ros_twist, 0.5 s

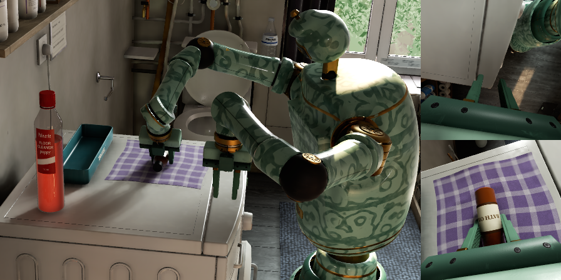R 523 -178 17, -14 -50 -85, -96 28 -1, 39. L 417 187 92, -1 -1 -100, -96 29 0, 33. Base. Camera 753 1631 853, -18 -90 -39, -98 17 6

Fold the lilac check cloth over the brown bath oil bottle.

right_twist: {linear: {x: -0.003, y: -0.005, z: -0.006}, angular: {x: -0.02, y: 0.00, z: 0.01}}
right_gripper: {position: 0.033}
left_twist: {linear: {x: 0.000, y: 0.000, z: 0.000}, angular: {x: 0.00, y: 0.00, z: 0.00}}
left_gripper: {position: 0.033}
cmd_vel: {linear: {x: 0.000, y: 0.000}, angular: {z: 0.000}}
